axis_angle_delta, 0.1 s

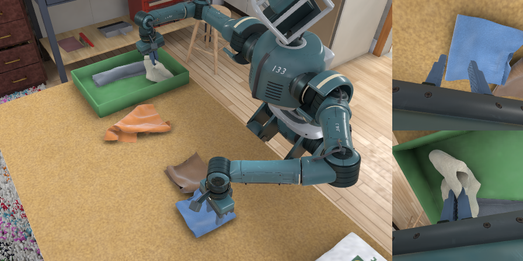R 318 -491 107, -17 -1 -99, 98 7 -17, 4. L 501 280 61, 0 -4 -100, 0 -100 4, 40. Base. Camera 871 787 999, -37 -62 -69, -86 51 1

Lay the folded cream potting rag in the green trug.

right position: 1.4 0.1 -1.2; rotation: -0.02 1.00 -0.01 3.0; gripper: 0.3
left position: 0.0 0.0 0.0
base: 0.0 0.0 0.0
